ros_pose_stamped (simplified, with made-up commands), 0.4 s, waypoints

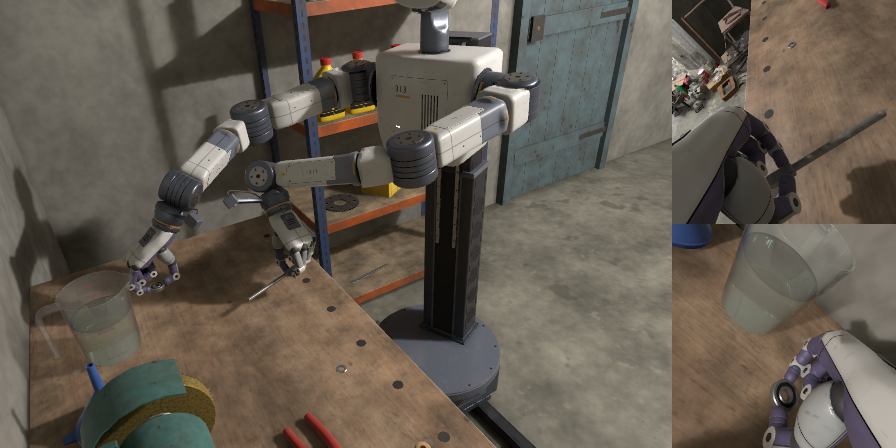R 802 -253 396, 2 1 -100, 96 -27 1, 16, tips 17 25 107, 17 67 108, 6 45 63, -10 42 56, -22 42 51. L 601 -48 389, 13 -2 -99, -18 -98 -1, 2, tips 18 -33 107, 19 -55 110, 6 -44 63, -10 -41 57, -22 -41 52. Base. Camera 1218 612 1015, -67 -56 -49, -61 79 -7
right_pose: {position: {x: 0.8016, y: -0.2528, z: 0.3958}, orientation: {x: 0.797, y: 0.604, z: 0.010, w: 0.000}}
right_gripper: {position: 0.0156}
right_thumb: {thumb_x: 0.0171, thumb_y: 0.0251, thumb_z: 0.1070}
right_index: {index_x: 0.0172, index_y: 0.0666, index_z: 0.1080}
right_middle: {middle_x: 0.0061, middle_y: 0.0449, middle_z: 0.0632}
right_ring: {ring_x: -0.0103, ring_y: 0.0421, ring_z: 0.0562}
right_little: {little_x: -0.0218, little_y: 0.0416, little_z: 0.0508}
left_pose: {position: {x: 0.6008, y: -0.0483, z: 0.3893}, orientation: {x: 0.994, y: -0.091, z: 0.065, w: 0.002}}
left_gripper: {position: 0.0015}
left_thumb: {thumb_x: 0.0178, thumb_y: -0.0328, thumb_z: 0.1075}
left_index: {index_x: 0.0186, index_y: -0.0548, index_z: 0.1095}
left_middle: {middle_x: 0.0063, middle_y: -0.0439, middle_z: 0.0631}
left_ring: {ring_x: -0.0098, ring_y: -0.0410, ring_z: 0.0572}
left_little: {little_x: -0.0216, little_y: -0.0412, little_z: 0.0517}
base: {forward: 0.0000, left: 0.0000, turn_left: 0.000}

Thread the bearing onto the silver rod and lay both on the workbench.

right_pose: {position: {x: 0.7824, y: -0.2197, z: 0.4640}, orientation: {x: 0.759, y: 0.641, z: 0.088, w: -0.079}}
right_gripper: {position: 0.0006}
right_thumb: {thumb_x: 0.0179, thumb_y: 0.0375, thumb_z: 0.1015}
right_index: {index_x: 0.0196, index_y: 0.0532, index_z: 0.1019}
right_middle: {middle_x: 0.0061, middle_y: 0.0444, middle_z: 0.0632}
right_ring: {ring_x: -0.0101, ring_y: 0.0419, ring_z: 0.0565}
right_little: {little_x: -0.0214, little_y: 0.0416, little_z: 0.0506}
left_pose: {position: {x: 0.6061, y: -0.0225, z: 0.4532}, orientation: {x: 0.983, y: -0.169, z: 0.067, w: 0.029}}
left_gripper: {position: 0.0000}
left_thumb: {thumb_x: 0.0197, thumb_y: -0.0508, thumb_z: 0.0961}
left_index: {index_x: 0.0237, index_y: -0.0338, index_z: 0.0925}
left_middle: {middle_x: 0.0063, middle_y: -0.0449, middle_z: 0.0625}
left_ring: {ring_x: -0.0107, ring_y: -0.0426, ring_z: 0.0556}
left_little: {little_x: -0.0213, little_y: -0.0416, little_z: 0.0512}
base: {forward: 0.0000, left: -0.0001, turn_left: 0.000}
